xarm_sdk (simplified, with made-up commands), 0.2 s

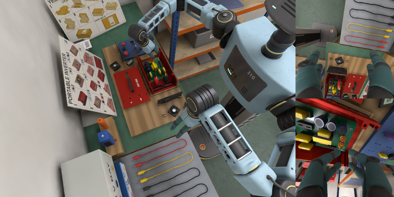R 355 -403 93, -36 -12 -93, 34 -94 -1, 17, tips 18 -17 131, 19 16 131, -19 17 131, -19 -16 131. L 378 94 233, 0 0 -100, 98 18 0, 112, tips 19 66 131, 19 -66 131, -19 -66 131, -19 66 131. Base. Camera 563 249 896, -9 -43 -90, -94 33 -6
right.set_servo_cartesian([354.9, -403.1, 93.0, -179.7, 22.1, 19.7])
right.set_gripper_position(128)
right.move_thumb(18.4, -16.6, 130.9)
right.move_index(18.6, 16.4, 131.2)
right.move_middle(-18.6, 16.7, 130.9)
right.move_ring(-18.6, -16.3, 130.9)
left.set_servo_cartesian([377.7, 93.9, 232.6, -179.9, -0.1, 100.5])
left.set_gripper_position(850)
left.move_thumb(18.6, 66.1, 131.0)
left.move_index(18.6, -66.1, 131.0)
left.move_middle(-18.6, -66.1, 131.0)
left.move_ring(-18.6, 66.1, 131.0)
base.move(0.0, 0.0, 0.0)

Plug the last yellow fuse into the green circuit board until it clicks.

right.set_servo_cartesian([355.2, -432.5, 93.1, -180.0, 21.8, -1.9])
right.set_gripper_position(131)
right.move_thumb(18.4, -16.1, 130.6)
right.move_index(18.6, 16.8, 131.3)
right.move_middle(-18.6, 16.1, 131.2)
right.move_ring(-18.6, -16.0, 131.3)
left.set_servo_cartesian([377.7, 93.9, 232.4, -179.9, -0.1, 100.5])
base.move(0.1, 0.0, 0.0)
